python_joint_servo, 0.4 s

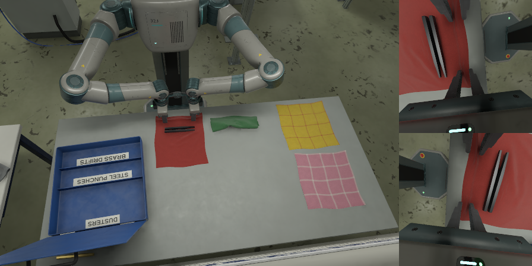R joints 92 22 -114 126 78 -70 16, 424 -58 893, 0 0 -100, 100 0 0, 22. L joints 91 28 -113 129 76 -72 13, 426 95 893, 0 0 -100, -100 0 0, 22. Torso joints 755. Base. Camera 1105 12 2045, -45 8 -89, 11 99 4
right.servo_j([1.611, 0.376, -1.990, 2.202, 1.355, -1.224, 0.286])
right.gripper.move(0.022)
left.servo_j([1.590, 0.481, -1.974, 2.244, 1.329, -1.257, 0.224])
left.gripper.move(0.022)
torso.move(0.755)
base.move(0.000, 0.000, 0.000)

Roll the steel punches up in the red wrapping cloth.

right.servo_j([1.610, 0.377, -1.990, 2.188, 1.361, -1.221, 0.271])
right.gripper.move(0.015)
left.servo_j([1.587, 0.484, -1.975, 2.227, 1.334, -1.252, 0.204])
left.gripper.move(0.015)
